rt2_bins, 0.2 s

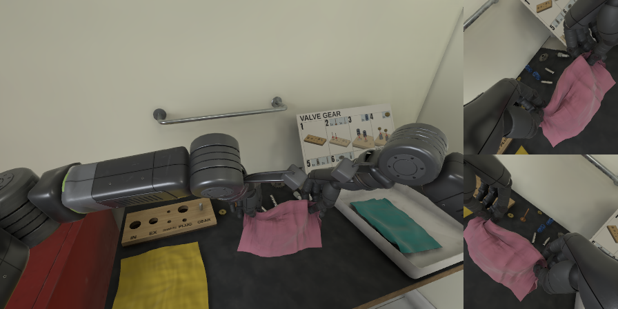R 539 -110 164, -5 12 -99, 86 51 2, 0, tips 20 53 119, 21 65 126, 5 38 121, -12 49 122, -28 52 109. L 503 27 163, 0 -11 -99, -100 9 -1, 0, tips 15 -58 116, 24 -62 126, 3 -61 124, -13 -55 122, -28 -58 109. Base. Head 9 20. Camera 164 13 504, 87 14 -48, 15 -99 -2

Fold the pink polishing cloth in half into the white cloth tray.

0 130 113 129 127 125 114 255 128 128 128 128 128 128 128 128 128 128 128 128 128 128 128 138 112 128 130 124 113 255 128 128 128 128 128 128 128 128 128 128 128 128 128 128 128 128 128 128 128 128
